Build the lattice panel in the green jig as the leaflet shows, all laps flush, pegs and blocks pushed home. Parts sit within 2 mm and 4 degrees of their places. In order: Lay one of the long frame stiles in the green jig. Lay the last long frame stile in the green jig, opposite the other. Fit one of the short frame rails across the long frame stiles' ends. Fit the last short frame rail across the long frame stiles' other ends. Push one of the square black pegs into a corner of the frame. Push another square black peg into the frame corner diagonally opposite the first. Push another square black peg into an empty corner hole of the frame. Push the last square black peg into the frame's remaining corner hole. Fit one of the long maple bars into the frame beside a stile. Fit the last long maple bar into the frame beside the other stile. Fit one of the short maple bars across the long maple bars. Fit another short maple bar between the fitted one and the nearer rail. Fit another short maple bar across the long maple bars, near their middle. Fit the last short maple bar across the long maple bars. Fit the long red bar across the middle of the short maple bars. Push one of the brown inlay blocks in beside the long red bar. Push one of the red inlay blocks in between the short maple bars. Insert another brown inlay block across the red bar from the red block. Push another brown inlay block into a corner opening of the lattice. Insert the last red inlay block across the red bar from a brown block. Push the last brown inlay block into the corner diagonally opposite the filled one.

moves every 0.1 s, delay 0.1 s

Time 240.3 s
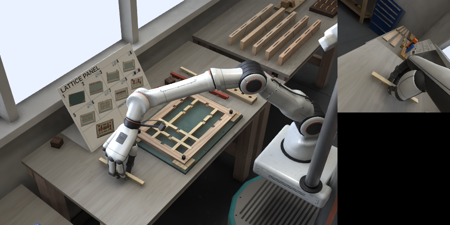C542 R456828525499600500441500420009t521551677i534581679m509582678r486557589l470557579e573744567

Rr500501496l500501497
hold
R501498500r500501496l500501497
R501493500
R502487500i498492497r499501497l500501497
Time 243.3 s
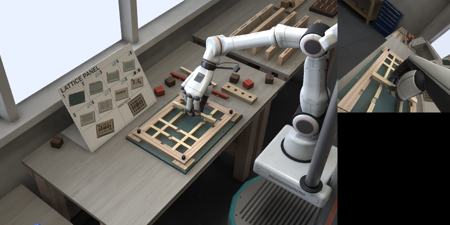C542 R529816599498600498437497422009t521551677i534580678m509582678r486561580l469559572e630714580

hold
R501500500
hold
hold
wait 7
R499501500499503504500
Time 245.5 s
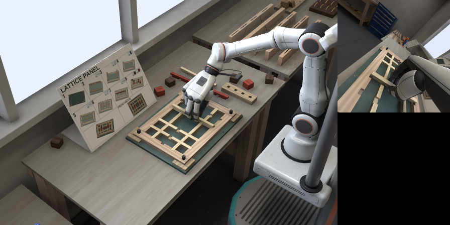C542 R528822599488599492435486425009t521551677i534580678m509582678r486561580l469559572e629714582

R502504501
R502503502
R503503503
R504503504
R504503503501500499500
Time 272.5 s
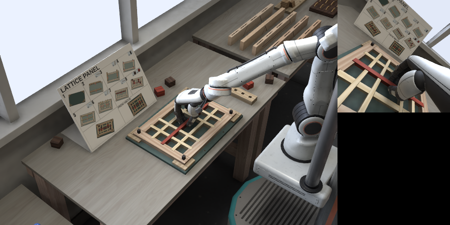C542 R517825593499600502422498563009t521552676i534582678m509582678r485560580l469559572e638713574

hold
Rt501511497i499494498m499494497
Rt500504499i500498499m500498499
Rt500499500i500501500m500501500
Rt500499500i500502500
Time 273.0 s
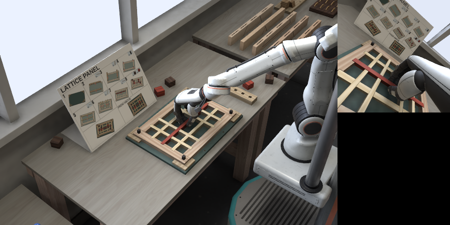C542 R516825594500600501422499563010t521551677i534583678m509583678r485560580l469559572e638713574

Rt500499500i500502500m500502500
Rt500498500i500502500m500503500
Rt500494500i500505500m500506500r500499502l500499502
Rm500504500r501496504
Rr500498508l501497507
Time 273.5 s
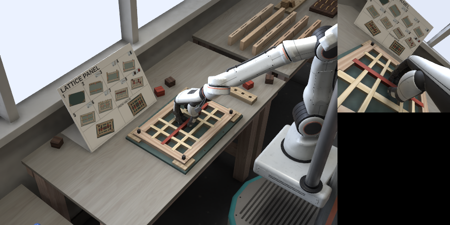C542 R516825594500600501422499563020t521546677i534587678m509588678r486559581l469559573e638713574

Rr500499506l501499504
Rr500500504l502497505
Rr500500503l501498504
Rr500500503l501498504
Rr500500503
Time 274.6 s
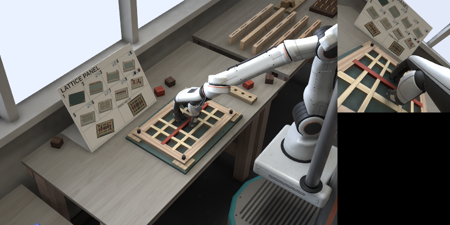C542 R516823594500600501422499563038t521537677i534596678m509596678r486557594l470555585e639713574

R496472524500502500500
R492480539499504499500
R490488550499505499500
R489495553500505500500
R489498555501505501500
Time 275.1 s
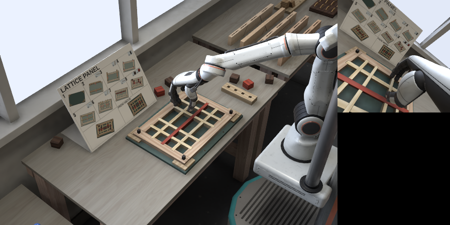C542 R513811608501600500425501566049t521532677i534601678m509602678r486557594l470555585e638713574

R489499556501505500500
R489499555501505500500
R489499554501505501500
R490499554502505501500
R490500555502505501500
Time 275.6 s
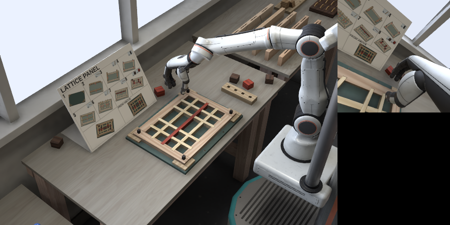C542 R507811638501600499431502573049t521531677i534601678m509602678r486557594l470555585e624715581

R490502552501505501500
R490503550501505501500
R492506542502504501500
R494509532502503501500
R497510519
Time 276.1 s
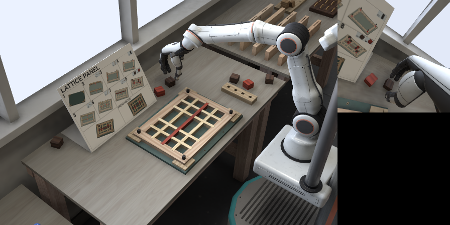C542 R501812665501600499437502578049t521531677i534601678m509602678r486557594l470555585e611720592

R499509508
R500505502
R500501500501501500500
hold
hold
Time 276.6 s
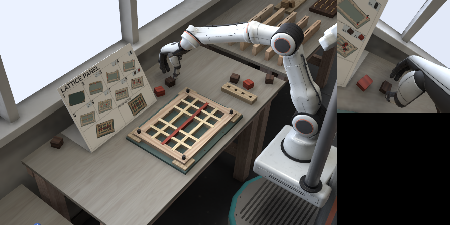C542 R500816670501600500439501579049t521531677i534601678m509602678r486557594l470555585e608722595

hold
hold
hold
R500505500500500501500
R500511499
R500516499
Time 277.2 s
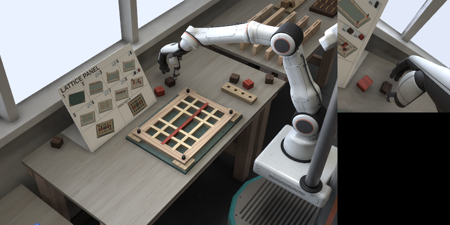C542 R499818670500600500439500579049t521531677i534601678m509602678r486557594l470555585e608722595

R500517499
R501517500
R501511500
R501505500
hold
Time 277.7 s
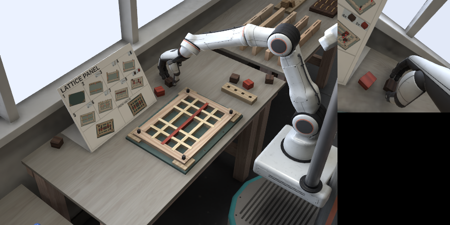C542 R499826670500600500439500579049t521531677i534601678m509602678r486557594l470555585e606723596

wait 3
Rt500505500i500497500m500497500
Rt500507500i500495500m500495500
Ri500495500m500495500
Rt500505500i500495500m500495500
Rt500504500i500495500m500495500
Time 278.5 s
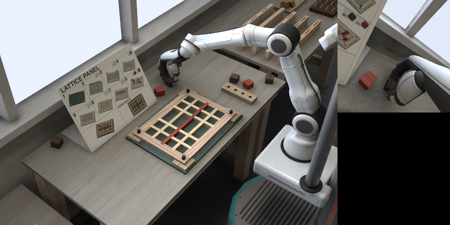C542 R499826670500600500439500579039t522537677i534597678m509597678r486557594l470555585e605723596

Rt500501500i500499500m500499500
Rt500507498i499498499m500498498r500500498l501500498
Rt501513496i499496498m500495497r500500496l501501496
Rt501516496i499493498m500493497r500500496
Rt501514496r500500496l501501496
Rt501513497r500500496l501501497
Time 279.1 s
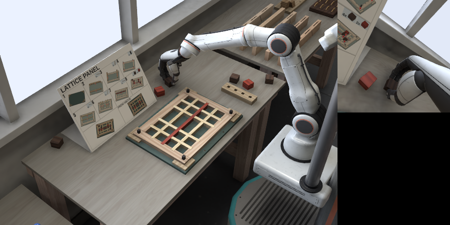C542 R499826670500600500439500579035t522540676i533595678m509596677r486557590l470556581e605723596

Rm499493498r500500496l501501497
Rr500501496l500501497
R501498500
R501493500r500501496l500501497
R501487499
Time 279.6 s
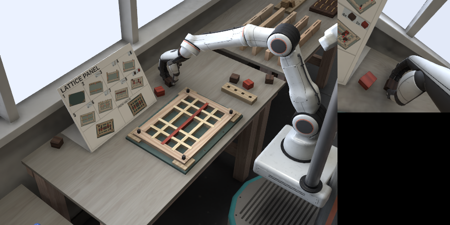C542 R499826670500600500439500579034t522540676i534595678m509595677r486558585l470558576e605723596

R501477497r499501496l500501497
R501471492
R500471478499498500500
R500477463499496500500r500502499
R500486452500496500500
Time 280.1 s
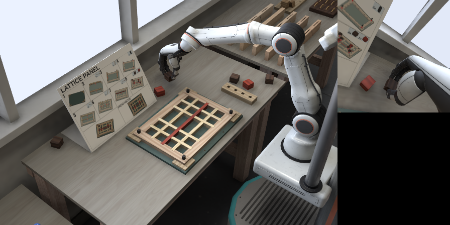C542 R499815666500600500438500579034t522540676i534595678m509595677r486559580l469559573e610720592

R500492448500496500500
R500497447499496500500
R500499446499496499500
R500500446499495499500
R500500445499495500500
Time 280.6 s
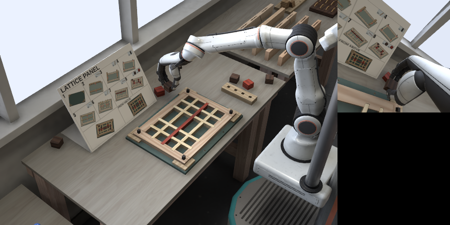C542 R498811638499600500433499574034t522540676i534595678m509595677r486560580l469559573e618716582

R500499447499495500500
R500499445499495499500
R500500446499496499500
R500500448498496500500
R500501449498495500500
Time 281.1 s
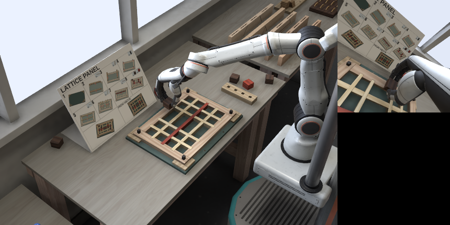C542 R498811608500600501427499568034t522540676i534595678m509595677r486560580l469559573e624714576

R500502452499496500500
R500505459499496500500
R500507469
R500508481498498499500
R500507491
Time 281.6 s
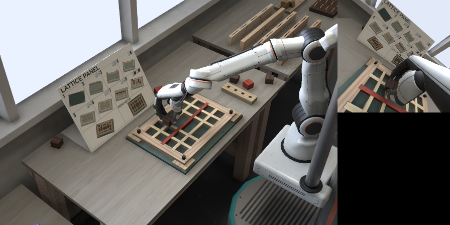C542 R498813585499600501422499563034t522540676i534595678m509595677r486560580l469559573e625714573

R501504498
hold
hold
hold
hold
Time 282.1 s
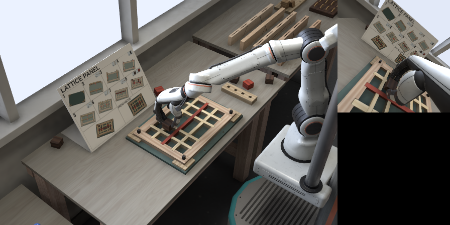C542 R498815582500600499422501562034t522540676i534595678m509595677r486560580l469559573e624714573

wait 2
R502503500501499502500t500513497r499501499
R504507498502498504500
R504507498
R502504499
R501503501
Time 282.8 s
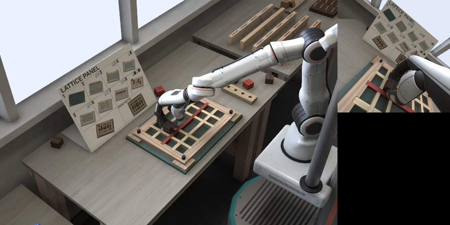C542 R498817582497600501421497561034t521540676i534595678m509595677r485561579l469559573e626714573

R501503502
R501503502
R501504501
R501505501
R501506501
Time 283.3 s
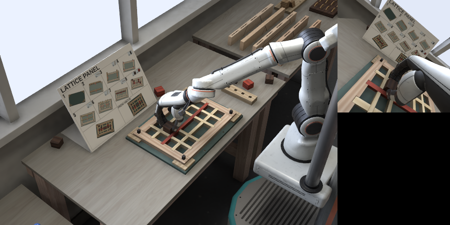C542 R498819582497600501421497561034t521539676i533595678m509595677r485561579l469559573e625714573

R501506501
R501506501m500496499
hold
hold
hold
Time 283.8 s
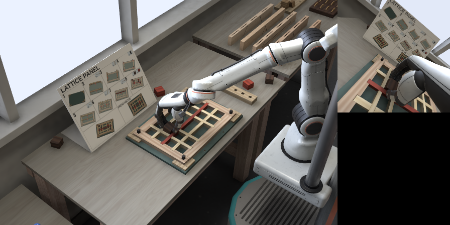C542 R499821582496600501421497561035t521538677i533594677m509594677r485561579l469559573e624714573

hold
Rt500508499i500497500m500498500
Rt500499500i500499500m500499500
Ri500501500m500501500
Rt500499500i500502500m500502500
Rt500499500i500503500m500503500
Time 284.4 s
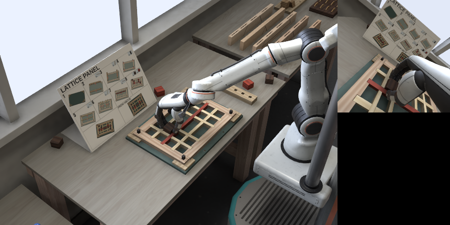C542 R498821582497600501421497561038t521536677i534594678m509595677r485561579l469559573e624714573

Rt500498500i500503500m500503500
Rt500495500i500504500m500504500r500500504l500499502
Ri500504500m500504500r500498505l501497508
Rt500498500r500497510l500499506
Rl500499503
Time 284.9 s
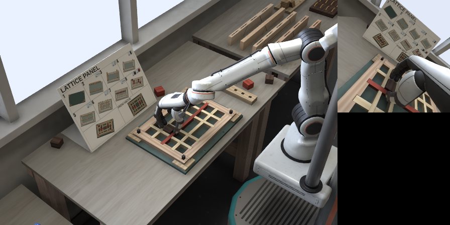C542 R498821582497600501421497561047t521532677i534600678m509600677r486560583l469558576e624714573

Rr500500505l500500502
Rr500500503l501500502
Rr500500503l501500502
Rl501500502
Rr500499502l500500502
R501496501
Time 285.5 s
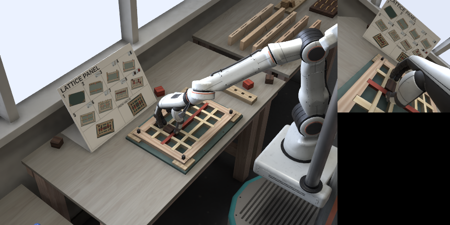C542 R498821582497600501421497561049t521531677i534601678m509601677r486558592l469557582e624714573

R501491501l501499502
R503486499l501499501
R506484496l501499501
R511486492
R517494487
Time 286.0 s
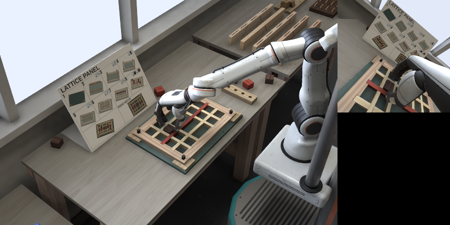C542 R499817581497600501421497561049t521531677i534601678m509601677r486557594l470556584e627714573

R517502487
R511508492
R505510498
R502510500
R501506500
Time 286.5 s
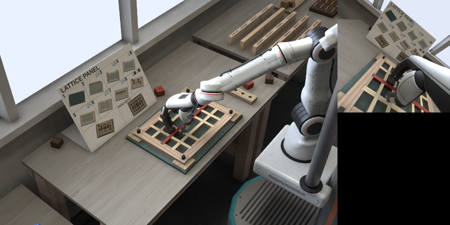C542 R505818576496600501421496561049t521531677i534601678m509601677r486557594l470556584e632713573

hold
Rm500501501
Ri500501501
hold
R501499501
R501494501i500502500
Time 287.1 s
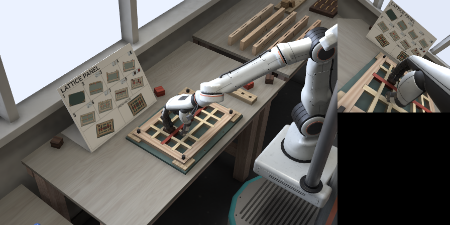C542 R505819576496600501421496561048t521531677i533601678m509601678r486557594l470556584e631713573

R500488501m501501501
R500483501i500500499
R501484506500502500500i500499500m500500499
R501488516500504500500m499499499
R501492529500506500500
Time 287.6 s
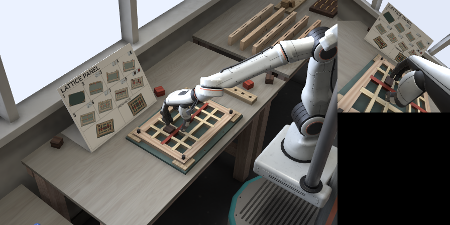C542 R505813578496600501422496562049t521531677i533602678m509602678r486557594l470556584e633713573

R502495541499508499500
R502497549499511499500
R501498553500512499500
R500499552501511499500
R498500555501511500500
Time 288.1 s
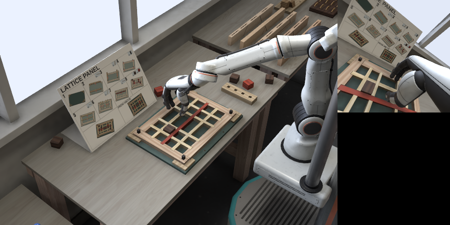C542 R506811602499600500434499575049t521531677i533601678m508601678r486557594l470556584e631713574

R495499553501511500500
R491499553502510499500
R486499551502509500500
R481500550501508500500
R478500547501506500500
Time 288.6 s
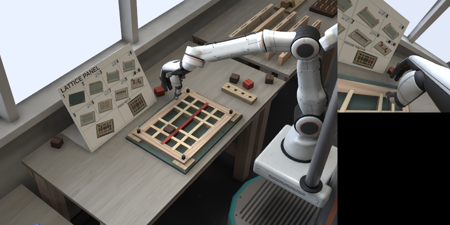C542 R500811630500600500449500586049t521531677i533601678m508601678r486557594l470556584e620715579

R475501544502505500500
R476504537502504501500
R481509528501503501500
R487510518
R494510509
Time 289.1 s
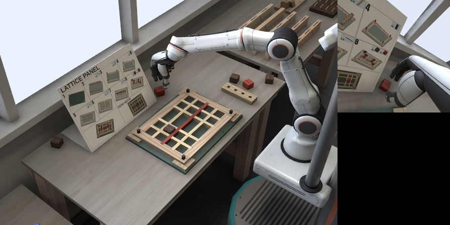C542 R488814650501600499455501589049t521531677i533601678m508601678r486557594l470556584e603723588

R498506502
hold
R501500499
hold
hold
